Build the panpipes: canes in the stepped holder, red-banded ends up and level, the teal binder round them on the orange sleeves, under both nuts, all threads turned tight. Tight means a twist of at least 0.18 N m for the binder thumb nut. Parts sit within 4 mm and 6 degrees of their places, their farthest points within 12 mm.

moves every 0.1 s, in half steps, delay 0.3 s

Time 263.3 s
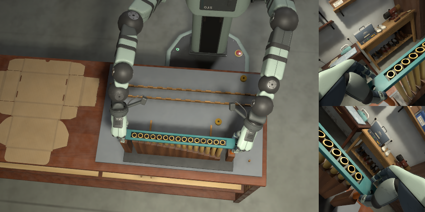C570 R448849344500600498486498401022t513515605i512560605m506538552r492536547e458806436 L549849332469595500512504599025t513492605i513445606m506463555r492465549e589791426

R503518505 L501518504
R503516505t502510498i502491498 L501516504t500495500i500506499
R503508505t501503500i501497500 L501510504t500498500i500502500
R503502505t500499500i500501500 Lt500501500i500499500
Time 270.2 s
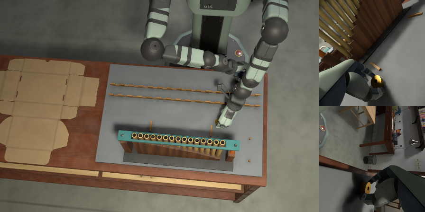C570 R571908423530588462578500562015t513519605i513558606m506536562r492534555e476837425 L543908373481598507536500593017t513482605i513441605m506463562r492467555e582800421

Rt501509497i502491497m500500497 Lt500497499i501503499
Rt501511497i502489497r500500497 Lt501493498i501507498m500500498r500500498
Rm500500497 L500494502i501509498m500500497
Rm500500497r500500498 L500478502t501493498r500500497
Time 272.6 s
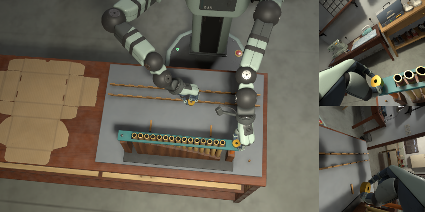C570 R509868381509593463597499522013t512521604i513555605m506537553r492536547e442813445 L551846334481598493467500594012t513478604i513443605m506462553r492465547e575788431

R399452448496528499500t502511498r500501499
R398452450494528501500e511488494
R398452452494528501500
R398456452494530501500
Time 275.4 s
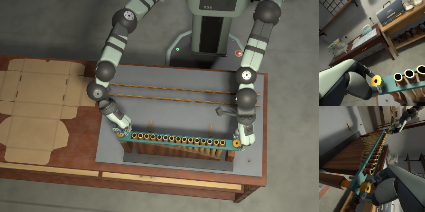C570 R445847345481587455593501463013t513521605i513555605m506537553r492537546e453807438 L552847334481598494467499594012t514478604i513443605m506462553r492464547e575789430

R503506505 L504506503
hold
hold
R504498503505526495500t501515496i501486496r500500501 L502498502502526490500t500487497i502512497
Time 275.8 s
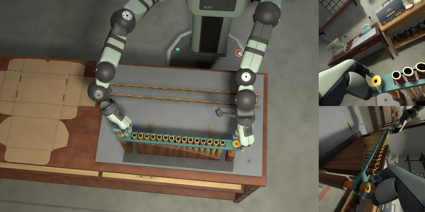C570 R446849345481587455593501463013t513521605i513556605m506537553r492537546e452808439 L552849334481598494467499594012t514478604i513443605m506462553r492464547e575789430

R506498501512554490500t502516496i502485496 L500498502505552477500t501482494i503518494
R506496501515566489500 L498498502502564470500t501482494
R504498501515568487500 L498498502498570469500t501481494i503519494
R502498500514572481500t502514496i502486496 L497498504493574466500
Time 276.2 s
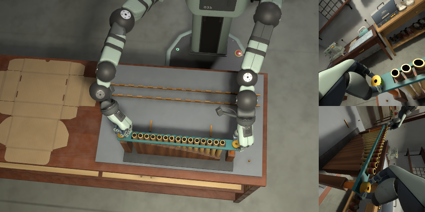C570 R446849345478589460587500451012t513521605i512555605m506537553r492537547e451808440 L552849334486599498479499598011t514477604i513443605m506462553r492464547e576790430

R500498500516576473500t502512497i501487496 L497498505489578465500
R498500500513582466500t502511497i501488497r500500499e561508462 L496500507482582468500
R498500502510586461500t503510498i502489497 L500500510480586471500
R495500505505588456500 L502500511476588477500
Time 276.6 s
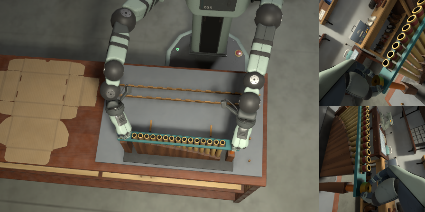C570 R446849345475596484550499413012t512522605i513556606m506537553r492537547e452806439 L552849334511599496533500594011t514477604i514444605m506462553r492464547e576791429

R494502507499590455500 L502500511477588483500
R498504510491592457500t502510497i501490497 L504500511476584487500
R498502512484592462500t502511497i501489497 L506500509475580491500
R497500514478590469500 L506500509475576495500
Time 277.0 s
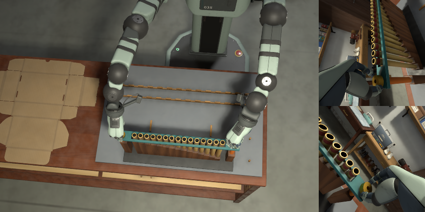C570 R445849345502600499486499401012t513522605i513555606m506537553r492537546e463808433 L551849334519593469584501555011t514476604i514444605m506462553r492464547e580789429

R501500513477586475500t501513497i502485496 L508502510476570499500
R504500511479576483500t501515496i502484495 L507502508481560502500
R506500509484566490500 L505502507487552503500e546604459
R507500508485560493500t500514496i502485495 L505500505t501490497i501511497
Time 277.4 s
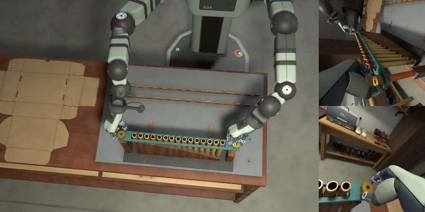C570 R445850345521595477426500432012t514522604i513556606m506537553r492537546e451811438 L551849334499584446600500498011t514476604i514444605m506462553r492464547e590794423

R507500508481558494500t500513497i502486496e550492474 L501498504502488500500t500498500i500501500e496480507
R506502509478558495500t501512497e559486474 L497498505511456498500t500501500i500499500
R508504510480556498500e580478470 L497498505517444497500
R507504508484554499500t501511497i502488496e603482469 L498498502519442498500t501500500i500499500
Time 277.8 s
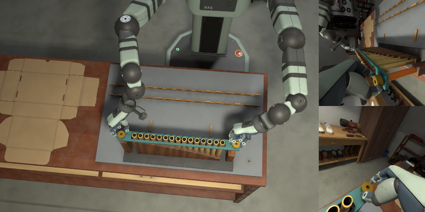C570 R445850345511589456403500476011t513523604i512556605m506537553r492537546e454812436 L552850334482580443596500470011t514477604i514443605m506462553r492464547e598809416

R504496503494520501500t500505499i501494499e555478489 L498498500520438500500t501500500i500499500
R500494500508472500500t499500500i500501500e479466520 L498496498522430505500t500504500i500496500
R493496503521442498500t499499500 L496494499523422509500t500506500i500496500m500501504r500501504
R493498503524432501500t499499500i500500499 L494494501522418513500t499505500i499496500m500502506r500502505
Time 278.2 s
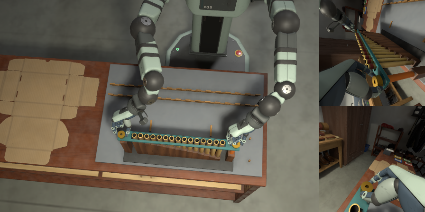C570 R445850346492582444401500514011t514523605i512556605m506537553r492537546e469808431 L552850334506587451599500511015t513479605i514441606m506462553r492464547e591794424

R496498499522428505500t499499500i500501500 L498498498523416517500i499499500m500501506r500502506
R499496496519424508500t499499500i500502500 L503498495524412523500i499501500m500500505r500501504
R501496494520420512500t500495500i500506500m500500501r500499501 L505500495520410533500m499499504r500500503
R503496495523416519500m500499505r500498505 L507498497515412538500r500500502
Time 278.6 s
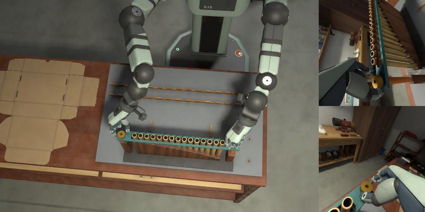C570 R445850346513590458404500472015t513520605i512558605m506537553r492537546e460801437 L551849334521595475576500565021t513484605i514436606m506464557r492465551e581789428

R505496497521412527500t500497500i501503500m500498506r500497505 L510498500510414541500
R508496500519408535500m500499506r500498506 L512498502503414542500m500500501
R508496502514408542500i500499500m499500505r500499505 L509498504496418538500
R510496502507408544500 L507500506493422535500t500499500i500502500
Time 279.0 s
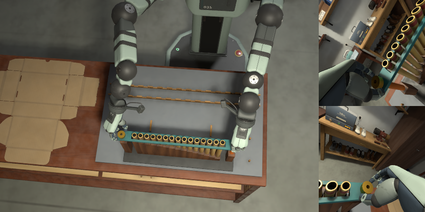C570 R445850345520597484438500422021t513516605i512563605m506537556r492535549e454800441 L551849334504600499518500598021t513484605i513437606m505463562r492466555e577790428

R509498504501410543500 L504500509489428530500t500495500i500505500
R507498506493412542500 L504498509487432524500i500506500
R506500509488416536500 L503500507486434518500t500495500i500506500
R504498509486420530500t500502500i500499500 L501500506487438514500t500495500
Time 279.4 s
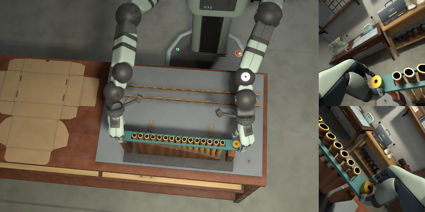C570 R445850345494600499503499400021t513516605i513563605m505536561r492533555e457799440 L552850334478597490458500591020t513484605i513438606m505463562r492466555e576789429

R502500509485424523500t500505500i500496500 L501500504493476505500t500495499i500505499
R502498509484428517500t500506500i500495500 L504500501505526495500t501489497i501513496m500500498r500500498
R505498507483432513500t500506500i500495500 L506498499513556486500t502485495i502518494m500500497
R503498507484438509500t500502500i500499500 L505498497514566481500t501488496i502515495r500500497
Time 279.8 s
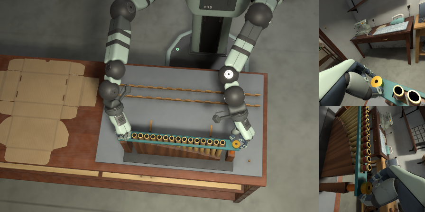C570 R445850345475594479562499422020t513517605i513562605m505536562r492533555e453798443 L552849334475592470422500563013t512479605i513442606m505463562r492466555e569792430

R501500506493476503500t500505499i501494499 L500496498513570476500t500485496i503515496m500500497
R502498500507526495500t500512496i501488497m500500498r500500498 L498496500510574471500t499484495i503516495r500500498
R504496499514558491500t501518494i502481494m501500497 L498496502507578467500t500483495i503517495m500500497r500500498
R504496499515568489500t501518494i502482494r500500497 L498498502504582462500r500500498
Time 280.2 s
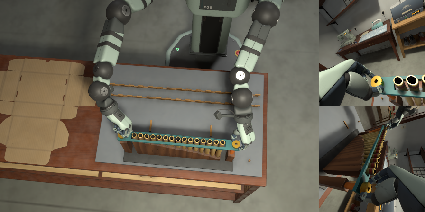C570 R445850346481589458591499458014t514521605i513559606m505536562r492533555e448802444 L552850334477597488454500589011t514478604i513445605m505463560r492466553e574790430

R500496498516572483500t502520494i503481494m500500497 L495498503497586458500t500485496i502516495m500500497r500500498
R498498498515576479500t501519494r500500498e532504472 L496498507490588459500t499486496r500500498
R496498497514582472500m500500497r500500498 L498500510483588464500t499487497i501514496m500500498r500499498
R496498499511586466500i502482494r500500498 L500500510478588469500t498488497m500500498
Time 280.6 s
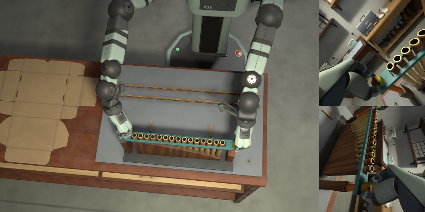C570 R446850345475594477566499425011t513523604i512557605m506536559r492533553e451798445 L552849334501600500513500599011t514478604i514444605m505463557r492466550e577791428

R494500501506588460500 L502500511477588475500t499489497i502513496m500499498r500499499
R493500505499590455500m500500498r500501498 L504500509477586481500t498491498i502512497r500499499
R492500507491592455500 L506500509478582487500t499492498
R492502509486594458500t501518494i502483495m500501498r500501498 L506500509477578491500t498493498i501511497r500499499
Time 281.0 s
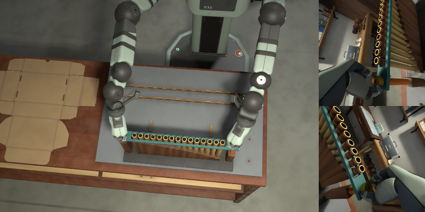C570 R446850345491600498509499400011t513523604i513557605m506536556r492533550e457798441 L551849334521595477572501569011t513477604i512443606m505463554r492465548e579789429

R494502511481592465500 L509500508476572497500
R495502513479588473500e490512500 L509500506476568499500t499493498i502510497
R497502514479582481500t501516495i503484495m500501499r500501499 L507500506479564502500
R499502512482576488500i503484495 L505500505485560503500t499492498i502512497
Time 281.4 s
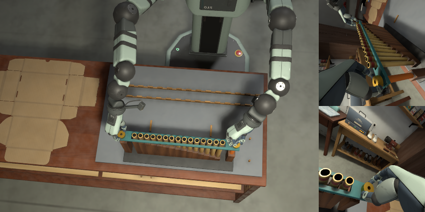C570 R446850345519597486443500418011t513523604i512557605m506537554r492535548e455799441 L551850334508587452599500515012t513477604i512443606m505462553r492464547e587791426

R501502513481572492500t500515495r500501499 L509500504489544504500t500488497i502514496
R503502513479570493500i502485495 L509500504493518503500t500484495i502515495
R503502513478568495500t500516495i502484495r500501500 Lt499486496i502517495
R503504513480566500500e595524455 L503498507t499488497
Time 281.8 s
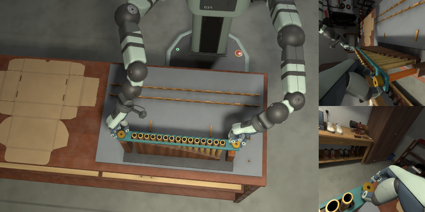C570 R445850345515590460406500465011t514524604i513557605m506538553r492535547e456800440 L551850334481580443595500468012t513478604i513444605m505462553r492464547e598806417

R506502511483552503500t500518494i501483495e589524464 Li503517495
Lt499489497
R502500511498506500500 Lt499491498i503516496
R500500510 Lt499492498i502515496
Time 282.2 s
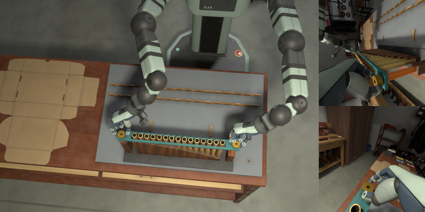C570 R445850345492582444401500514011t515523604i515556605m506538553r492536547e470803432 L552850334478579442593500464011t513476604i512443606m505462553r492464547e600813415

Rt499516495i502485495 Li501514496
Rt499515496i502486496 Lt498492498i501513496
R500498508506488499500t499508498i500493498 L498498508504488499500t499496499i501507498e494476507
R498498508513464499500t500501500i499500500e461472522 L494498507509466498500t501500500i501500500e477426524
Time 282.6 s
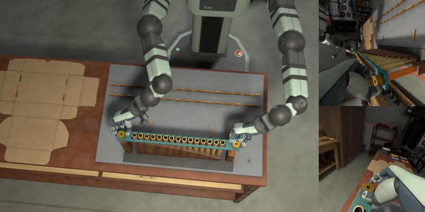C570 R445850345488581442402500520011t515523604i513556605m506538553r492537547e476804430 L552850334478579442593500464011t513476604i513443606m505462553r492464547e600813415

R496498507519446498500t500499500 L495498505513446497500t501501500i501500500e462414533
R494498507524436501500i501500500 L495496505519436498500t501500500i500499500
R496500501526430503500t499500500 L494496501522432501500t500501500i500499500
R499500496523424505500t499500500i500501500 L496498497524428503500i500499500
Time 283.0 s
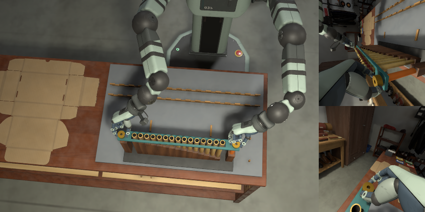C570 R446850345498584446400500503013t516522605i513558605m506538553r492537547e471801433 L552850334488581443598500479013t512478604i513442606m505462553r492464547e598804418

R499498496521420508500t500495500i500505500 L499498496523424505500t500504500i500495500
R501498496519418514500t499495500i500506500m500499504r500499504 L498498498522420511500t501505500m500501504r500501504
R502496498520414523500t498496500i499504500m500498506 L500496498521418515500t500504500i499497500m500500505r500502505
R505496497520410531500i499501500m500499506r500499504 L505496497522414521500i499500500m500500505r500502506
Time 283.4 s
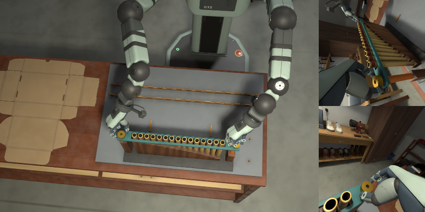C570 R445850345519592467412501452015t515521605i513559606m506538553r492537547e459796440 L551850334514590459595500532015t512479604i513440606m505462553r492464547e588791426

R509496498516408538500m500500505r500499504 L507496495520412529500m500500505r500501504
R510498500511408543500i500499500m500500504r500499504 L507500497517410534500m500500504r500500503
R510496502505408544500 L508500500514410540500m500501504r500500502
R509496506497410542500r500499502 L507498504507414542500m500500502
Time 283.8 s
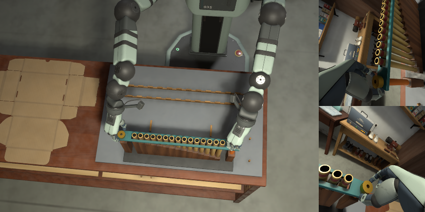C570 R445850345513599494461499408021t513516605i513564606m506536558r492535551e457796442 L551849334519597487557500582021t513483604i513437606m505463558r492466552e579789428

R506498509490414539500 L509498504500418541500
R504498509487418532500 L509498506495420536500r500500501
R505498507484422525500t500503500i500497500 L507498508489424530500t500498500i500504500
R503500507484426519500t500506500i500494500 L503500507486430526500t500495500i500507500
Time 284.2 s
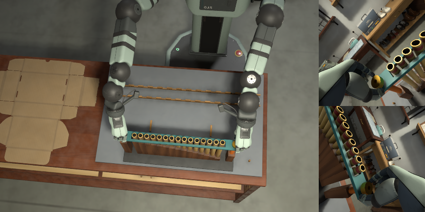C570 R446850345483598494529499404021t513516605i513563606m506536562r492534555e458796442 L552850334492600499494500600021t512484604i513437606m505463562r492466555e577790428

R500500508483430515500i500494500 L503500507485434521500
R500500508483434511500t500505500i500494500 L503502507486436518500t500496500i500505500
R501498506488454508500t500503499i501496499 L503500507490452510500t500496500i500502499
R502498502500502500500t500509497i501489497m500501498r500500498 L502500502500500500500t501494499i501508498r500500499
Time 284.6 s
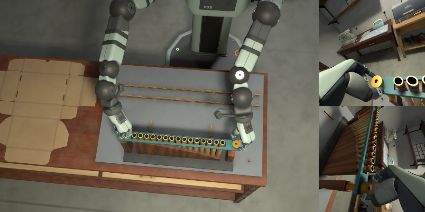C570 R446850345476592470577499436015t513520605i513559606m506536562r492534555e452797444 L552849334475595481441500581016t513481604i513441606m505463562r492466556e574790430

R506496501512544492500t501515495i503483494m500500497 L504498499510544490500t502488497i502516496m500500497r500500497
R508496500515564489500r500500497 L506496499514562484500t503484495i503520494
R504496499515572487500t502516495i503482494m500500497 L502496498512568480500t501490497i502512496
R502496500516576481500t503517494r500500498e528494485 L500496500512572474500t499495498i501506498m500500497r500500498
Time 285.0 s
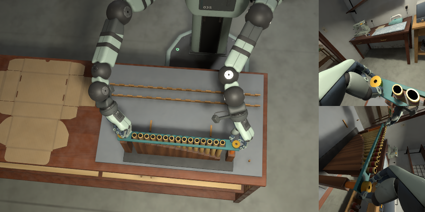C570 R445850345479590462587499450011t513524604i513558605m506537561r492534554e450800444 L552850334475593474429500570013t512479605i513443606m505463562r492466555e570792430

R500496500516580475500m500500497r500500498 L498496502511576468500t498494499r500500498
R498498500513584468500t504517494r500500498 L496496501506580462500i501507499m500500497r500500498
R496498501508588461500 L495498503500584461500t498492498i501509498m500500497r500500498
R495498503503590458500t504517495m500500498r500500498 L496498507492586460500r500500498
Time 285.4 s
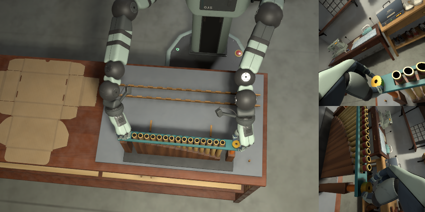C570 R446850345477596486548499412010t512524604i514556605m506537557r492534552e455795444 L552850334484599495474500597013t514479604i513444605m505463558r492466552e576790429

R495498505497590456500 L496500507486588460500t499492498m500500498r500500498
R496498507488592459500 L498500510481588465500i502510497m500499498r500499498
R498500510484592462500m500501498r500501498 L500498510480588471500i502511497
R500500510480590469500 L502500511478586479500t499494499i502509498
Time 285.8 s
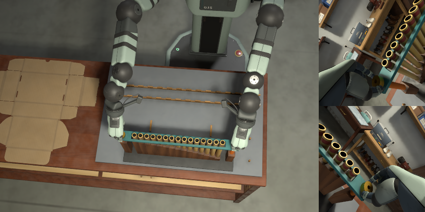C570 R445850345503600498483499401010t513524604i514556605m506536555r492534549e458796441 L551850334513599494537500593012t514478604i512444605m505463555r492466550e577790428

R502498511478586477500 L502500511479584485500t499492498i501511497r500499499
R504498511479582485500 L504498511477580491500t500490498i502513497
R506498509480578490500r500501500 L504498509477576495500
R506498509477574493500 L507500508476570497500t499494499i501508498
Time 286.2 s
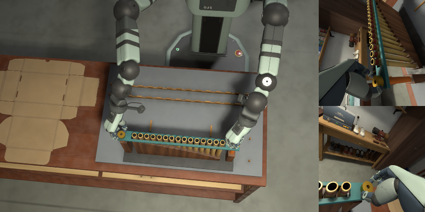C570 R445850345521595476424500435011t514524604i514556605m506537553r492535547e456796443 L551850334520592467586500550012t513478604i513444605m505462553r492465548e582789428

R507498508477570495500 L507500508478566499500t499495499i500507498
R507500508478564499500 L505500507481564502500t499494499m500500501r500500501
R507500508482550500500t502512497i500488497 L505500505487550503500t500495499i501505499
R501496504496506499500t501504499i500497499e518500494 L501498504498506502500t500498500i501501500m500500501r500500501
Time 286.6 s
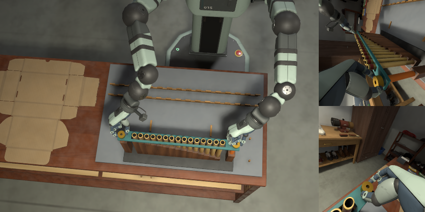C570 R445850346507587452401500487011t514523604i514556605m506537553r492535547e464797438 L551850334498584446600500497013t513479604i513445606m505462553r492464547e591794423

R495496503513462499500t500499500i501500500e469472522 L495496505509462498500t500500499i501500500m500500499r500500499
R492496507520440500500i501500500 L492494509517440497500t500502500i500501500m500500499r500500499
R493498503524434503500t500498500 L493496505523434499500i499500500
R496498497523428507500i500501500 L498498498524430503500t501501500i500499500
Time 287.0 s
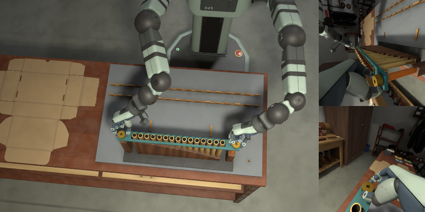C570 R446850345497584446400500506012t514524604i513558605m506537553r492536547e473800433 L551850334486581443597500477013t513479604i513443606m505462554r492464548e597806418

R499498494521422508500t499497500i500503500 L499500496523424505500t500502500i500496500
R499498496520418512500i501503500 L501498496523420509500t500505500i500493499m500501503r500501503
R498498498521416519500t500497500 L502496498522418513500t500503500i500495499m500501506r500501504
R504498499520412529500t500497500i500501500m500499504r500499504 L504498499521416519500t500501500i500497500m500502506r500501504
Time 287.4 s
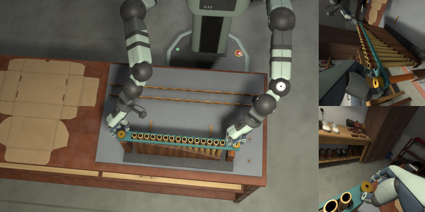C570 R445850346517592465410500456015t514521604i514560605m506537553r492536547e462794440 L551850334512589457596500528017t513481604i513442606m505462553r492464547e587792425

R509498498519408537500i499500500m500498506 L505498497521414527500m500500505r500501505
R511496498514408542500t499498500i498500500m500499506r500499505 L507498495519412535500i500501500m500500504r500501504
R510496500507408544500m500500505r500499504 L509498498516410538500
R509496506499410543500m500501504r500499504 L510498502508412540500r500500502
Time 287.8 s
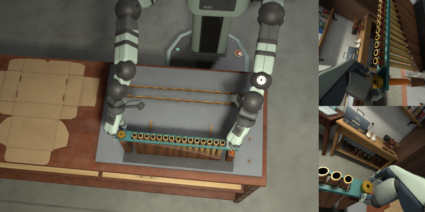C570 R445850345515599492456499410019t513517604i514562605m506537555r492535549e458794442 L551850334520597484561500579021t513484604i513436605m505464559r492465551e579789429

R507496508492412539500 L509498506502416541500
R504498509487416534500 L509498506496420538500
R504500509484420527500t500501500i500498500 L507498506491422533500t500499500i500501500
R503498507483426521500t500505500i500495500 L505500505488428528500t500495500i500504500
